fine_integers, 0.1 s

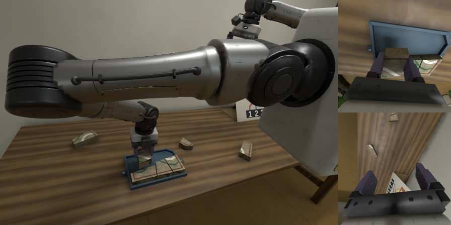R 444 23 467, 2 15 -99, 79 60 11, 94. L 278 426 81, 0 1 -100, 11 -99 -1, 48. Base. Camera -229 476 536, 85 -23 -47, -20 -97 10
44449,2319,46667,-13612,-27659,-2232,9400,27832,42641,8052,-31313,-1751,-30,4831,0,0,0

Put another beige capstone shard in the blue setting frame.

44457,2324,46665,-13611,-27656,-2244,9400,30702,38294,7652,-31359,-520,-33,3871,3,-22,0
